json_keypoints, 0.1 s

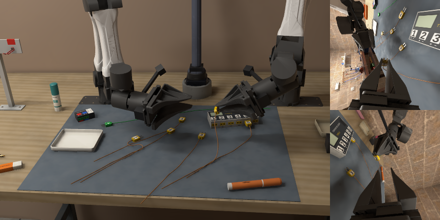R 307 -4 119, 27 96 -8, 26 1 97, 30. L 294 84 98, 20 -88 -44, -2 44 -90, 15. Camera 1244 88 585, -88 -14 -46, -13 99 -6
{"right": {"points": [274.0, -119.2, 129.4, 300.4, -4.4, 95.3, 313.3, -3.9, 143.6]}, "left": {"points": [269.6, 189.1, 150.5, 293.7, 91.8, 82.3, 294.3, 76.3, 113.4]}}

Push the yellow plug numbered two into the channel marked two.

{"right": {"points": [274.0, -119.2, 129.4, 300.4, -4.5, 95.3, 313.4, -4.0, 143.6]}, "left": {"points": [265.2, 180.7, 145.7, 295.5, 74.2, 97.7, 298.7, 67.3, 121.3]}}
